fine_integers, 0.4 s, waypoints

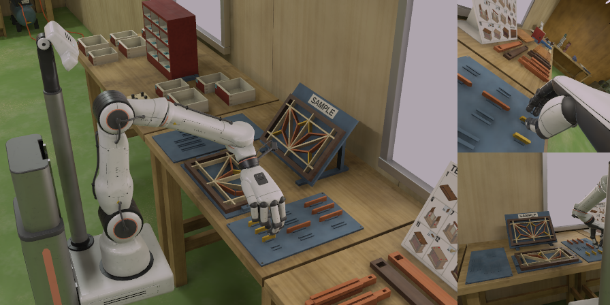R 493 -150 52, 1 -10 -99, 10 -99 10, 12, tips 22 50 176, 34 83 178, 9 83 178, -14 57 94, -30 55 85. Base. Camera -160 -1535 1233, 30 80 -51, 93 -36 -2
49348,-14964,5153,30325,1557,51,1183,2157,4980,17636,3408,8264,17755,915,8323,17764,-1415,5716,9363,-3043,5513,8454,0,0,0

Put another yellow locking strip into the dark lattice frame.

49419,-14973,2384,30329,1560,50,1219,2165,4966,17638,3411,8266,17753,867,8354,17825,-1421,5727,9287,-3023,5453,8385,0,2,0
